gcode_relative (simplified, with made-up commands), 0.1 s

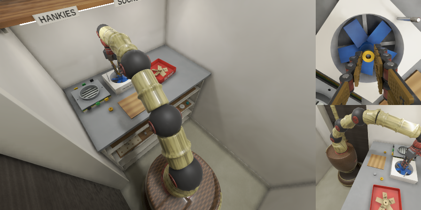R 793 -135 896, -3 -4 -100, -73 -68 5, 21. Base. Camera 36 142 1512, 45 -39 -80, -65 -76 0

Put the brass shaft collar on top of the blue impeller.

G91 G1 X0.2 Y0.3 Z-1.8 A0.0 B0.0 C0.0 S13.6
